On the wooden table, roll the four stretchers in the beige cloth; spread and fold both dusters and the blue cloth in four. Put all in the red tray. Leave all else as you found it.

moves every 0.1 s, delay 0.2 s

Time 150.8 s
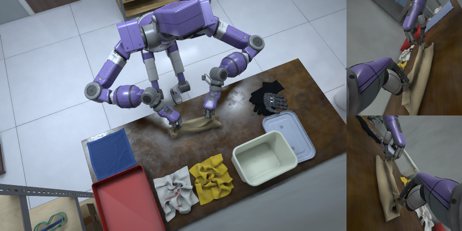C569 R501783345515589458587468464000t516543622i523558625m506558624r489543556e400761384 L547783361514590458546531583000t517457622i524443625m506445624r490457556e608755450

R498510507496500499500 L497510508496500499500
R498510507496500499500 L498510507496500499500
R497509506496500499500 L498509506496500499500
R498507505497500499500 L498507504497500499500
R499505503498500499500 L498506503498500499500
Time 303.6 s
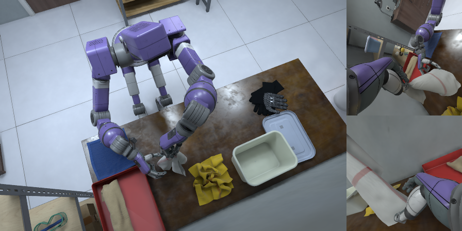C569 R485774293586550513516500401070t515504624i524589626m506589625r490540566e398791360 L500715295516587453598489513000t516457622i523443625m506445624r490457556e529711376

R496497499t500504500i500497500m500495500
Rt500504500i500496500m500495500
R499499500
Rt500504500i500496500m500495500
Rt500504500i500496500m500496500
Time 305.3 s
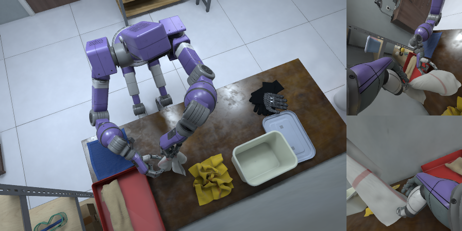C569 R483773293586550513516500401041t515520624i524576625m506575625r490540566e397791360 L500715295516587453598489513000t516457622i523443625m506445624r490457556e529711376

Rt500499501i500500501r500500501
Rt500499500i500499500m500499500
Rt500505499i500496499m500497499
Rt501511498i499493499m500495499r500500497
Rt501514497i499493499m500494499
Rt501511497i499494499m500495499r500500497
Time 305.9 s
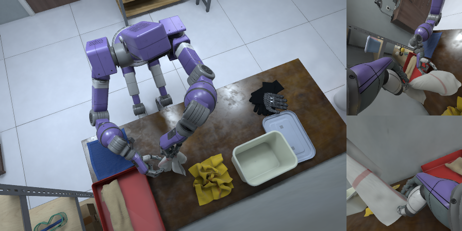C569 R483773293586550513516500401027t515527623i523569625m506570624r490540565e397791360 L500715295516587453598489513000t516457622i523443625m506445624r490457556e529711376

Rt500508498i500495499m500495499r500500497
Rm500496499
Rt500503500i500497500m500497500r500500497
Rt500502500i500497500m500497500r500501497
Rt500503500i500497500m500497500
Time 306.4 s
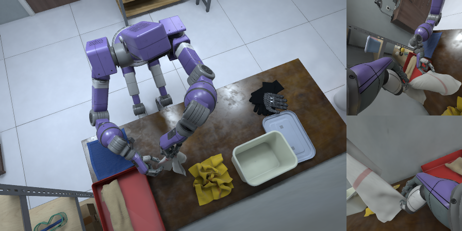C569 R483773293586550513516500401008t516539621i523562624m506563623r490540561e397791360 L500715295516587453598489513000t516457622i523443625m506445624r490457556e529711376

Rt500503500i500497500m500497500r500501498
Rt500503500i500497500m500497500r500501498
Rt500503500i500497500m500497500
Rt500504499i500497499m500497499r500501499
Ri500496499m500496499r500501499
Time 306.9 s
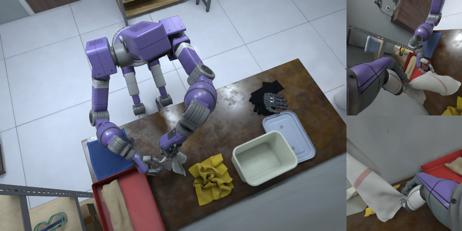C569 R483773293586550513516500401001t516543621i523558624m506559623r490542557e397791360 L500715295516587453598489513000t516457622i523443625m506445624r490457556e529711376

Rt500505498
Ri499496499
hold
Ri499495499
R499498502499500502500 L502499504500498501500
R497496505498500505500t500506498m499496499 L505499508500494503500
R495493508497500507500 L508500512501491505500
R494492511496500509500 L509501515501489506500
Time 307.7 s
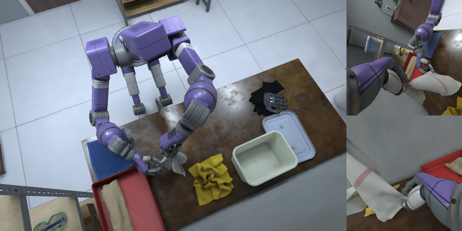C569 R483773294585551513515499401000t516542622i523557625m506557624r490543556e396790359 L500715296516587453598490515000t516457622i523443625m506445624r490457556e532713376

R493491511496500510500t500507498 L510501517501488506500
R493490511496499510500i499495498 L510501518501487506500
R493490511496499510500 L511501517502487506500e523508513
R493490511496499510500t500508497m500496498 L511502517502487506500
R492490511496500510500 L511503517501487506500
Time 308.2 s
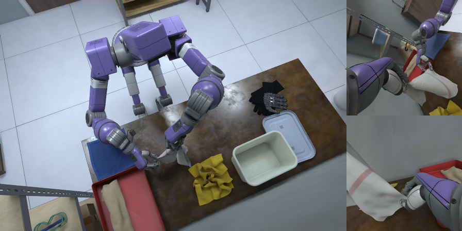C569 R479769299575565509516495401000t516542622i523557625m506557624r490543556e393786356 L505716304517589458593499536000t516457622i523443625m506445624r490457556e545719381

R492488510496500509500 L510503518501488506500
R493490511496499510500 L511507518501488506500
R493490511496499510500 L512508518501487506500
R493489511496499510500 L511508517502487506500
R493489510496500510500 L510508517502488506500
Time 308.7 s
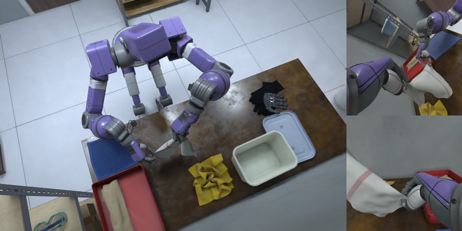C569 R475764304562578504518490402000t516542622i523557625m506557624r490543556e391780352 L511718314516591463582508557000t516457622i523443625m506445624r490457556e556725389

R493489510496500510500 L510510517501488506500
R494489511496499510500 L510511517501488506500
R495489512496499510500 L510512517501487506500
R495489511496499510500 L509513517502487506500
R496490511497500509500 L508514517502488506500
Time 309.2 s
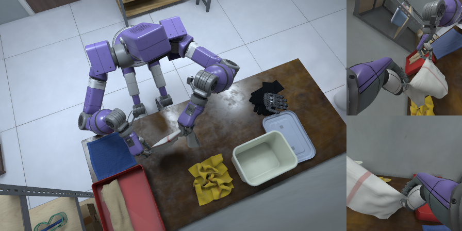C569 R471759310548588498521486403000t516542622i523557625m506557624r490543556e391773347 L516723323514594468566515574000t516457622i523443625m506445624r490457556e564730397

R497490512496500509500 L508514517501488506500
R498491512496499510500e501479492 L507515516501488506500
R498491512496499510500e497473492 L507515516501487506500
R498491512496500510500e496470491 L506516516502487506500
R498492512496500510500e498472491 L506517516502488505500
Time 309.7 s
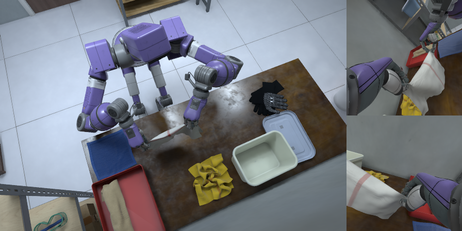C569 R468754316532594491524483404000t516542622i523557625m506557624r490543556e391763343 L520731332510596473546520587000t516457622i523443625m506445624r490457556e571735406

R498493512497499509500e499472493 L505516515501488505500
R498493512497499509500e500473494 L505516515501487506500
R499494513496500510500e503473494 L504516516501487506500
R501494513496500510500e506472494 L504516516501488506500
R502495513496499510500e507473495 L503516515501488506500
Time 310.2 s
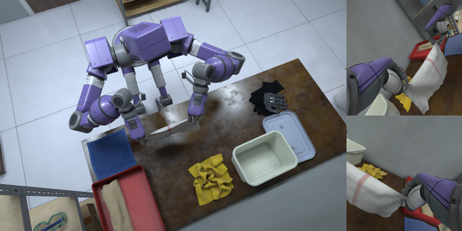C569 R466750322515598485528481406000t516542622i523557625m506557624r490543556e391749339 L523739340506597477522522595000t516457622i523443625m506445624r490457556e575739415

R502496513496499509500e508475496 L503516514502488506500
R501497511497500507500e506476498 L502513512502490504500
R501498508498500505500e503481499 L501508508501493503500
Re501489500 L500504504
R500500501500500501500 L501502501
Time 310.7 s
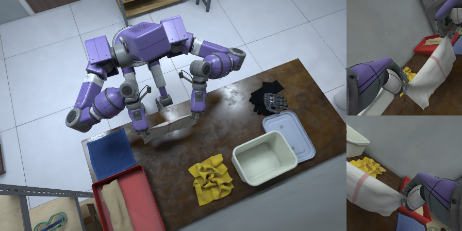C569 R467748328499597477531479407000t516542622i523557625m506557624r490543556e394736337 L524747348501598479499521598000t516457622i523443625m506445624r490457556e577741421

hold
L500500500
hold
hold
hold
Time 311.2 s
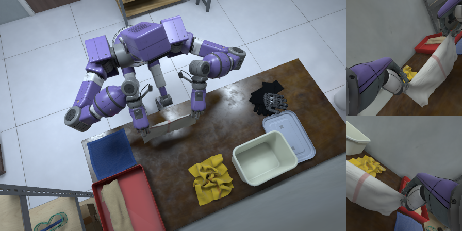C569 R466748328499597477532479407000t516542622i523557625m506557624r490543556e394735337 L524748348501598480499520598000t516457622i523443625m506445624r490457556e577742421

hold
R500505500501499499500 L500505500500498500500
R500511500502499498500e491503502 L500511500500496499500
R499516498503499497500e484501504 L500517499501495498500
R499519498504499496500e480500505 L500520498502494498500
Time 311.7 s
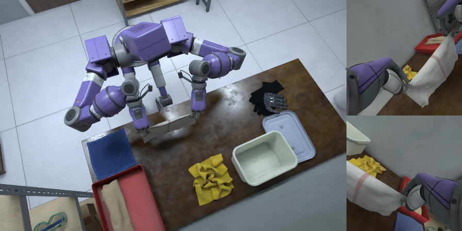C569 R467749328500598478532479408000t516542622i523557625m506557624r490543556e393736338 L524749348501598479497521598000t516457622i523443625m506445624r490457556e577743421

R500520497504499497500e483500505 L500520497503494499500
R501519496504499498500e488503504 L501520496504495499500
R502518492505499499500 L503518492504497500500
R503518487506500500500 L504518488505499501500
R505516484506500501500 L505516485506500502500
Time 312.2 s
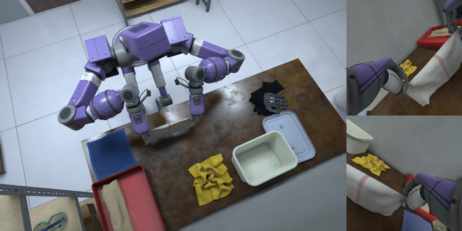C569 R467760326505599486533485407000t516542622i523557625m506557624r490543556e386737340 L525760346505599485488515598000t516457622i523443625m506445624r490457556e576746419

R506516484505500502500 L506516484506500502500
R505516485505500502500 L506516485505500502500
R505516486505500502500 L505516486505500501500
R505516486505500502500 L504516486505500501500
R505517486506500502500 L505516486505500502500
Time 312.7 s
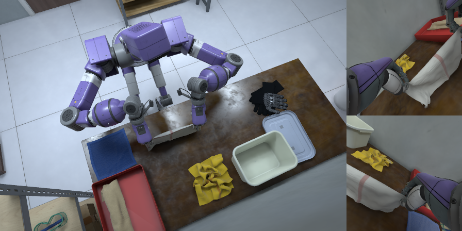C569 R469767319502600495533495406000t516542622i523557625m506557624r490543556e388742339 L527768340502600495487506599000t516457622i523443625m506445624r490457556e574749415

R505516486506500501500 L505516486505500502500
R505516487505500501500 L505516486505500502500
R504517486505500502500 L505517486506500502500
R505517486506500502500 L505517486506500502500e495502490
R505517486506500502500 L505517486506500502500e495501490
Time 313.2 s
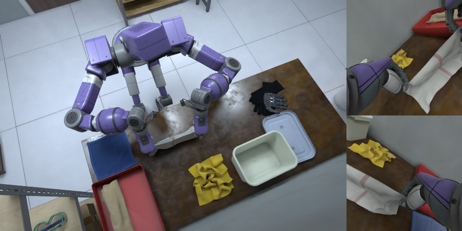C569 R472776313498600505533506406000t516542622i523557625m506557624r490543556e391745339 L529776333499600504487495599000t516457622i523443625m506445624r490457556e571752410

R504516487506500502500 L504516487506500502500
R504516487506500502500 L504516487506500502500
R504517486506500502500 L504517486506500502500
R505516485507500502500 L506516485507500502500
R505516485507500503500 L506516485507500503500
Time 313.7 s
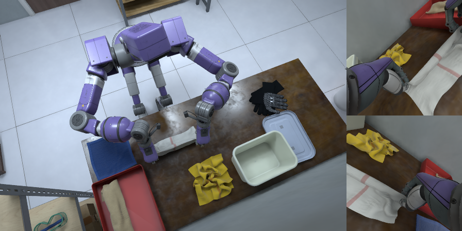C569 R474785306494598517533518407000t516542622i523557625m506557624r490543556e397748338 L532785326495599516488483598000t516457622i523443625m506445624r490457556e567754404

R506515485507500503500 L505515485507500503500
R506515485507500502500 L505515485507500502500
R504512487506500502500 L504512488506500502500
R502508491504500501500 L503508492504500501500
L502503496
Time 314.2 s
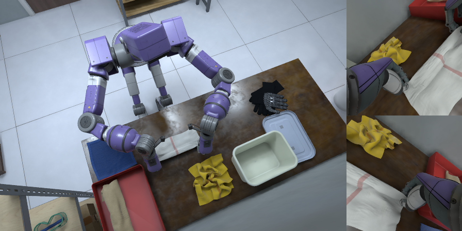C569 R477793299490595530532532411000t516542622i523557625m506557624r490543556e406750337 L534793319490595529489470595000t516457622i523443625m506445624r490457556e561755396

R501501499 L500500498500500500500
R500500500500500500500
L500500500
hold
R501499498 L501500498
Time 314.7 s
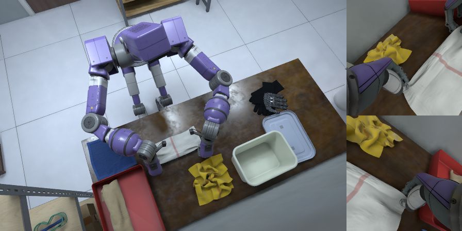C569 R477794297489594533531535412000t516542622i523557625m506557624r490543556e407750337 L535794317489594532490467594000t516457622i523443625m506445624r490457556e560755395

R501499496 L502499496
R502499493500501501500 L503498493501500500500
R502499492 L504499492
R503499491 L503500491
R503500491 L503501492
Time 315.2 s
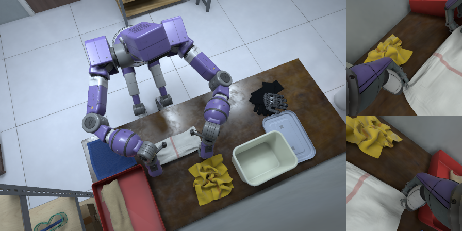C569 R478794295489594533530535411000t516542622i523557625m506557624r490543556e410749336 L536794315489594532489467594000t516457622i523443625m506445624r490457556e558754393

R502501493 L502501493
R501502495 L502501495
hold
hold
hold
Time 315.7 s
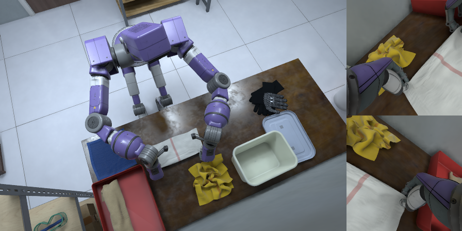C569 R479794292488594533530535411000t516542622i523557625m506557624r490543556e412749336 L537794312489594533490466594000t516457622i523443625m506445624r490457556e556753391

R500500500
L500501500
hold
hold
Rt501507498 Lt501493498
R500500499t500502499i500497499m500498499r500499503 L500500499t500498499i500503499m500501500r500501503
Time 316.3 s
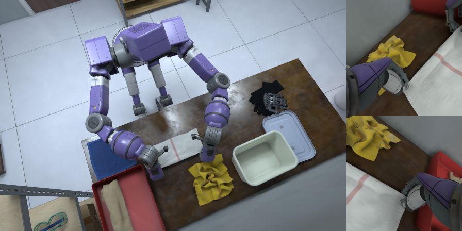C569 R479794292488594533530535411000t516542622i523557625m506557624r490543556e412749336 L537794312489594532489466594000t516457622i523443625m506445624r490457556e556754391

Rt499494501i501502500m500503501r500497507 Lt500507501i501497500m501496501r500502508
R501500498t499490502i501504500m500505501r500498506 L501500498t499511502i501495501m501494502r500501507
R501500497t499488502i500507501m500507501r500499506 L501499497t499511502m500493501r500501506
R502499496i500506501r500500505 L501499496t500509501i500495500m500494500r500501504
R502498495i500504500m500504500 L502498495t500504500i500497500
R502497494t500497500i500503500m500503500 L502497494t500504500i500496500m500496500
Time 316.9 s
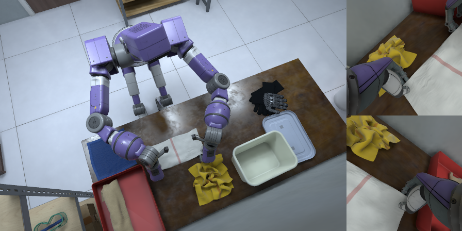C569 R479794290488594533530535411019t515530624i524564625m506564625r490540565e414749336 L537794310489594533489466594017t515470624i524437625m506437625r490460566e556753390

R502495494t500497500i500503500m500503500 L502494494t500503500i500496500
R502491494t500497500i500503500m500503500 L503491494t500504500m500497500
R502488494t500497500 L504489495i500497500m500497500
R501489495 L503490496m500498500
R501493497i500501500 L502493497
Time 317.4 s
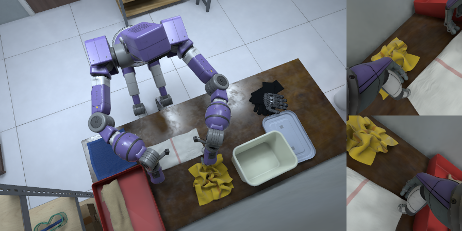C569 R480791287488594533530535411026t515526624i524567625m506568625r490540566e417746336 L539791308489594532489466594026t515474624i524433625m506433625r490460566e554750387

hold
hold
hold
R499495502499496499500i500501500m500501500 L500497501499503500500t500501500m500499500
R498490506498492499500t501498500i500502500m500502500 L500493501498506500500t500502500i500498500m500498500
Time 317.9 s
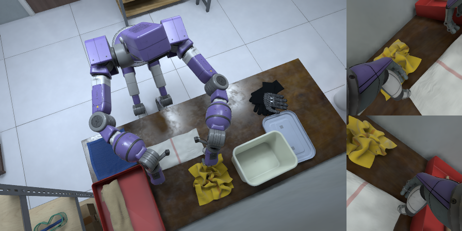C569 R481789287488594533530535411028t514525624i524568625m506568625r490540566e418745336 L539789307489594532490466594028t515474624i524432625m506432625r490460566e553749386

R497485510496487498500 L499488502496510499500
R497483512496484497500t500497500i500502500m500503500 L498485503495513499500t500503500i500497500m500498500
R496482513496482496500 L498485503495515499500
R497483513496482497500t500497500i500502500m500503500e481494500 L498486503495514499500t500503500i500498500m500498500
R497485513496482497500t500498500i500502500 L498488503495514499500m500498500
